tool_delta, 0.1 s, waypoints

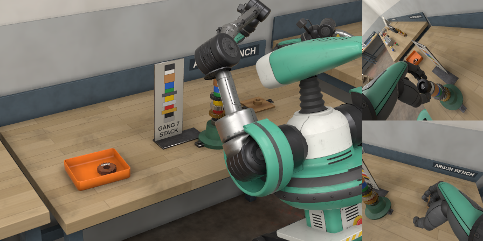R 343 734 1779, -42 87 -27, -55 0 84, 32, tips 15 14 124, 15 79 125, 7 43 74, -10 40 66, -22 39 60. L 142 686 1662, 0 100 1, 98 0 22, 34, tips 15 -22 125, 24 -70 126, 7 -72 126, -10 -40 66, -22 -39 60. Base. Camera 957, 1 47 88, 100 -2 0

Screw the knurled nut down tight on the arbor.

R501500500499500501500t500500500i500500500m500501500r500501500l501501499 L499500500500500501483t501481495i498509498m499508497r500500497l501499498 B500500500
